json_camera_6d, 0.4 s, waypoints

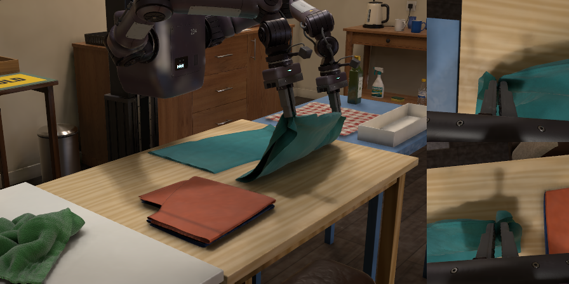R 199 -78 1475, 21 97 13, -66 24 -71, 9. L 391 -95 1798, 19 97 14, -67 23 -71, 4. Base. Camera 582, -1 -95 -30
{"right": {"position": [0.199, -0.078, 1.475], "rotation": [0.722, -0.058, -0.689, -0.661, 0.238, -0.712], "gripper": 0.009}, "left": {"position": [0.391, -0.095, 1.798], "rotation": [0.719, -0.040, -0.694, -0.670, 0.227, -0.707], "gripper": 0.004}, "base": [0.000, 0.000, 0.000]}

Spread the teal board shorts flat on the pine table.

{"right": {"position": [0.167, -0.124, 1.489], "rotation": [0.719, -0.073, -0.691, -0.661, 0.234, -0.713], "gripper": 0.005}, "left": {"position": [0.373, -0.121, 1.807], "rotation": [0.709, -0.096, -0.698, -0.667, 0.228, -0.709], "gripper": 0.000}, "base": [0.000, 0.000, 0.000]}
